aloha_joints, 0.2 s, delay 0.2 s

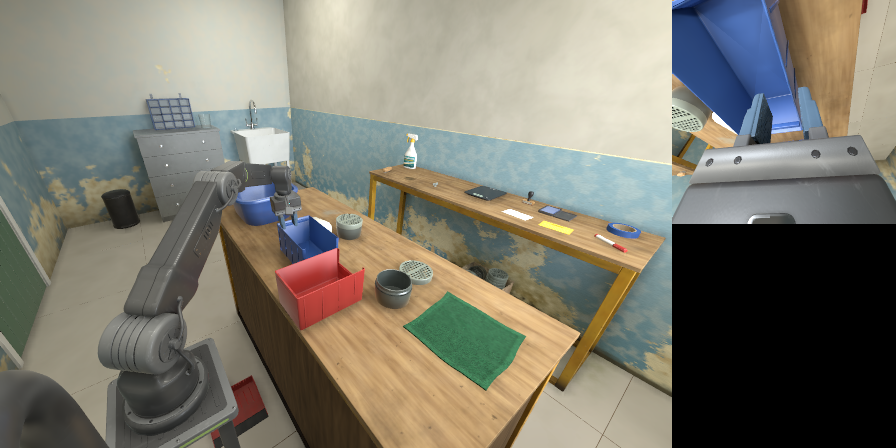R joints -48 56 50 -2 71 -33, 444 415 179, 6 1 -100, -99 14 -5, 34. Camera 72 -425 636, 51 73 -46, 82 -57 0
[-0.842, 0.983, 0.877, -0.038, 1.239, -0.581, 0.36]

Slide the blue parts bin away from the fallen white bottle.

[-0.846, 1.023, 0.875, -0.029, 1.218, -0.677, 0.36]
